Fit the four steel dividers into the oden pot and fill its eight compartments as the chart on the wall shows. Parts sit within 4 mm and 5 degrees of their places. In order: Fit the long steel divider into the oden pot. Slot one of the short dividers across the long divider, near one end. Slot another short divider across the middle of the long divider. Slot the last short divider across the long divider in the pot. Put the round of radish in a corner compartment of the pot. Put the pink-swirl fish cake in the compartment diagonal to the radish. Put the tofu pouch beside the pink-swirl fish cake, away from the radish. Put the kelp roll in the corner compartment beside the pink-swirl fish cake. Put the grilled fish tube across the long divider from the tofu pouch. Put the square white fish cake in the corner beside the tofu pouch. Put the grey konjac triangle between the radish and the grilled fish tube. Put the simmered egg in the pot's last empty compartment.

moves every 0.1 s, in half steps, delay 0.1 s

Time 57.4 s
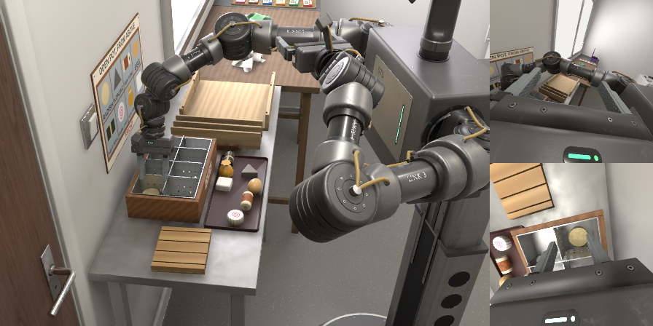C536 R443736558497597474400500510056e495645607 L534618531474507596597502526110e535629406

R607490480e516488573
R610500477e514502561
R608508476e513506542
R604524479
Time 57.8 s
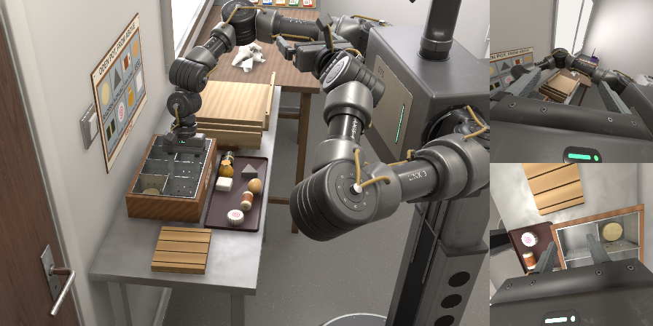C536 R466735554497597474400499510056e498644620 L534618532474507596597502526110e535629406

R601538480
R592556480
R581568484
R571568487
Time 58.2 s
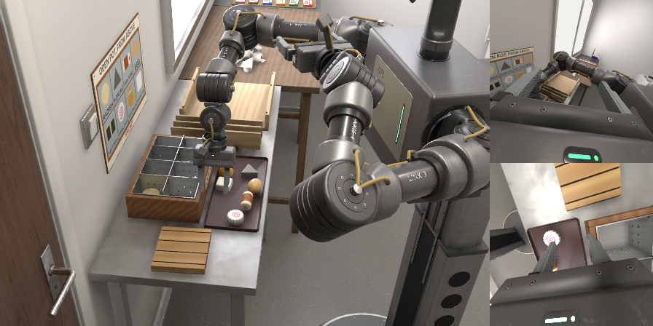C536 R485746550497597474400500510056e499652622 L534618531474507596597502526110e535629406

R561560488
R543544491
R530530495
R516514497
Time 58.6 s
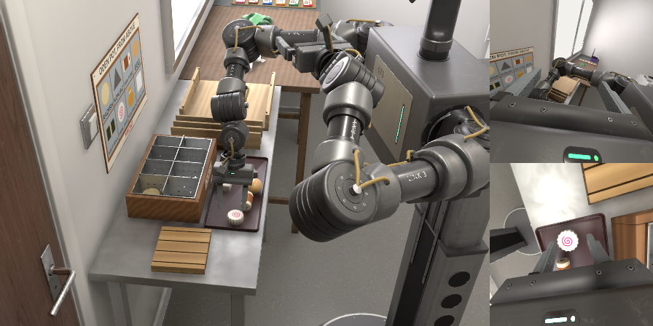C536 R495756548498597474400500510056e500660621 L534618531474507596597502526110e535629406

R506506498
hold
R500500500
hold
hold
